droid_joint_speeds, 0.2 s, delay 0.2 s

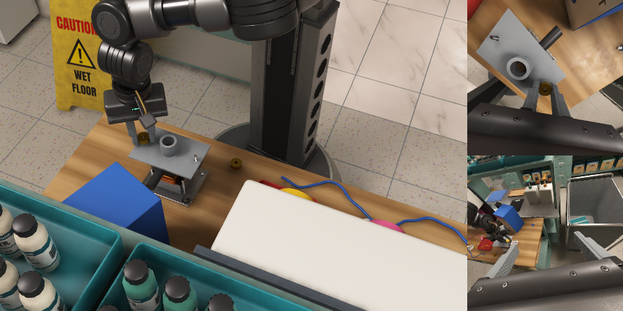R joints 20 106 12 138 -50 6 -52, 443 -373 428, 74 34 -58, 42 -91 -1, 110. L joints 100 -4 -112 80 -70 13 38, 530 -3 123, 0 1 -100, 69 -72 -1, 23. Torso joints 799. Camera 1029 536 972, -51 -33 -79, -54 84 -1

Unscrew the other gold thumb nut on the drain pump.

[0.01, -0.01, -0.01, 0.01, -0.01, -0.01, 0.00, 0.00, 0.00, 0.03, 0.00, 0.04, 0.04, -0.02, 2.13, 0.84, 0.003]
